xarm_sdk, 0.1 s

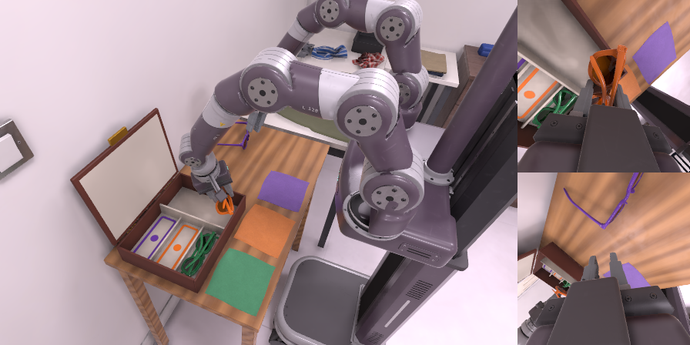R 484 -189 132, 15 36 -92, -56 -73 -38, 24. L 448 133 124, -14 -31 -94, -76 -58 30, 38. Base. Camera 160 667 813, 23 -67 -70, -93 -37 5
right.set_servo_cartesian([483.9, -188.9, 132.0, -157.6, 5.3, -35.2])
right.set_gripper_position(215)
left.set_servo_cartesian([447.7, 132.9, 123.7, 162.3, -8.7, -50.0])
left.set_gripper_position(340)
base.move(0.0, 0.0, 0.0)

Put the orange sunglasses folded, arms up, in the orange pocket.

right.set_servo_cartesian([494.4, -208.0, 126.3, -162.3, 4.9, -41.6])
right.set_gripper_position(221)
left.set_servo_cartesian([462.1, 160.6, 122.0, 166.2, -7.9, -58.0])
left.set_gripper_position(326)
base.move(-0.1, 0.0, 0.0)
